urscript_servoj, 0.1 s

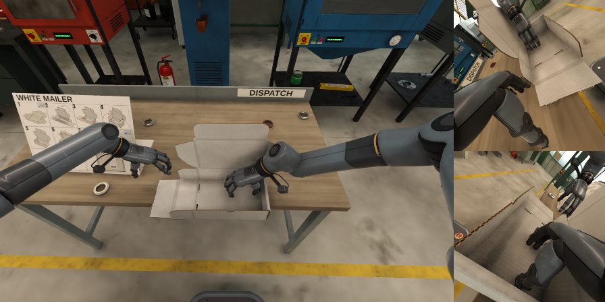R joints 75 50 -118 89 -21 21 81, 473 -58 818, 1 1 -100, 1 100 1, 66, tips 16 4 123, 27 86 124, 6 87 124, -16 88 121. L joints 29 64 -42 92 101 -59 -63, 535 277 854, 1 0 -100, -21 98 0, 96, tips 17 13 122, 29 -106 124, 6 -107 125, -18 -107 121. Torso joints 715. Base. Head 0 50. Camera 123 0 1465, 65 0 -76, 0 -100 0
servoj([1.3164, 0.8809, -2.0671, 1.5579, -0.3677, 0.3579, 1.4220]) # right
rq_move(81) # right
set_thumb([0.016, 0.004, 0.123]) # right
set_index([0.027, 0.086, 0.124]) # right
set_middle([0.006, 0.087, 0.124]) # right
set_ring([-0.016, 0.088, 0.121]) # right
servoj([0.5105, 1.1146, -0.7294, 1.6055, 1.7706, -1.0217, -1.1038]) # left
rq_move(0) # left
set_thumb([0.017, 0.013, 0.122]) # left
set_index([0.029, -0.106, 0.124]) # left
set_middle([0.006, -0.107, 0.125]) # left
set_ring([-0.018, -0.107, 0.121]) # left
set_torso([0.715])
set_base([0.000, 0.000, 0.0000])
set_head([0.0000, 0.8722])

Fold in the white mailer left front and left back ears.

servoj([1.2999, 0.8596, -2.0743, 1.5294, -0.3685, 0.3488, 1.4168]) # right
rq_move(85) # right
set_thumb([0.017, 0.007, 0.124]) # right
set_index([0.027, 0.087, 0.125]) # right
set_middle([0.006, 0.088, 0.124]) # right
servoj([0.5570, 1.0620, -0.7484, 1.5487, 1.7403, -1.0214, -1.0644]) # left
rq_move(1) # left
set_index([0.029, -0.105, 0.124]) # left
set_ring([-0.018, -0.106, 0.121]) # left
set_torso([0.714])
set_base([0.000, 0.000, -0.0004])
